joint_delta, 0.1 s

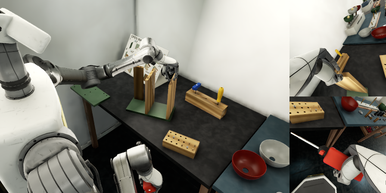R joints 15 27 -63 127 11 -110 107, 372 -85 827, -30 25 -92, 76 -52 -39, 0, tips 17 40 129, 23 57 132, 6 49 130, -11 57 129. L joints 39 39 -19 97 43 -74 13, 749 280 1052, 10 -4 -99, -93 36 -11, 4, tips 16 -35 134, 17 -66 136, 7 -46 77, -10 -44 69. Torso joints 821. Base. Camera 96 -550 1736, 40 68 -61, 87 -50 0

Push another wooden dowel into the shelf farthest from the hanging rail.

R500500500501499500500500t495521492i499486495m500500500r500498499 L511506502507509481506501t501500500i500500500m499500502r500500501 B500500500
